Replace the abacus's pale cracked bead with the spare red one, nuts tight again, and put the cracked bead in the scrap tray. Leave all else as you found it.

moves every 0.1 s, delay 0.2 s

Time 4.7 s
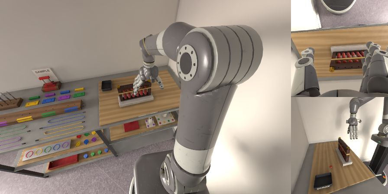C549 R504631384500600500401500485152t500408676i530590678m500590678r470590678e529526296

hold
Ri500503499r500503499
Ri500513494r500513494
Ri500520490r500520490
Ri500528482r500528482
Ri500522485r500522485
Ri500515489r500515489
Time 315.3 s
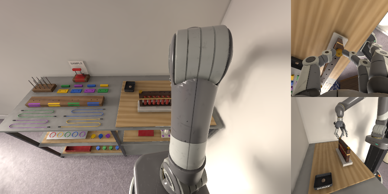C549 R552639388500600501522501402016t500478675i530595677m500518677r470594676e523529302

R493501500500518500500t500509497m500485494
hold
hold
R495501501t500506498m500489496
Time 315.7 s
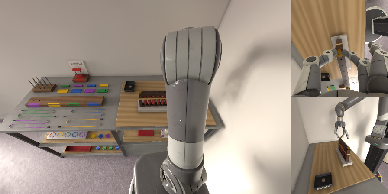C549 R552638388501600500476500403014t500480674i530595677m500517677r470594676e521529303

Rt500502500m500496499
Rt500499500m500501500
R495500501t500498500m500502500
R495494501t500497500m500503500
R497487500t500496500m500503500
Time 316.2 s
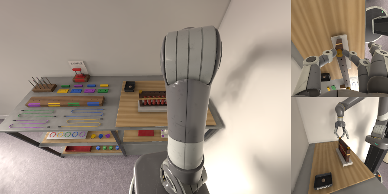C549 R551638388501600500476500403019t500478675i530595677m500520678r470594676e521529302

R499479498500497501500t500487500i500515492m500513500r500513493
R499475497500492501500t500479501i500518490m500521500r500517491
R493477494500481500500t500478501i500518489m500522500r500522488
R488482491499470500500i500514490r500515491
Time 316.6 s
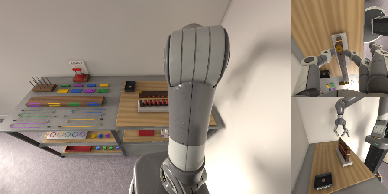C549 R551629387500600500482500402039t500468675i530606671m500531678r470603671e523527298

R486483488499465500500i500513490r500512491
R487483489500464500500i500510492r500508493
R486484488500463500500
R486484489499464500500
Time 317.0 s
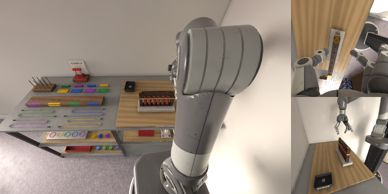C549 R545621383500600500532500405068t500453676i530622659m500545678r470621660e527524289

R487485490499467500500i500501499
R489487491500471501500i500501499r500501499
R492490493500479501500
R494493496499486500500
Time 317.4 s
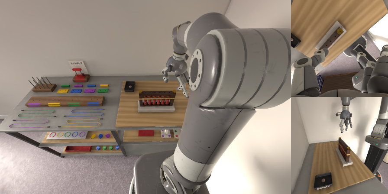C549 R539615378500600500575500434069t500453676i530624657m500545678r470624657e531523282

R497497498499493500500
R499499500500498500500
R501500500
hold
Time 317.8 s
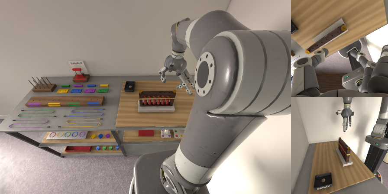C549 R538613377500600500583500445069t500453676i530625657m500545678r470625657e532523281

hold
hold
hold
hold
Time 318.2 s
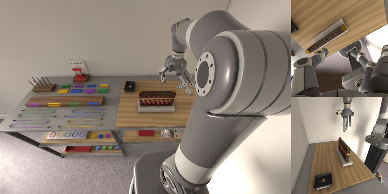C549 R538613377500600500583500445069t500453676i530625657m500545678r470625657e532523281

hold
hold
hold
hold
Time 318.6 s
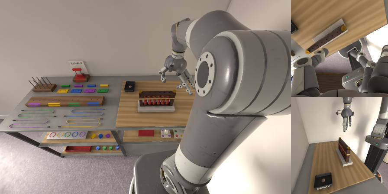C549 R538613377500600500583500445069t500453676i530625657m500545678r470625657e532523281

hold
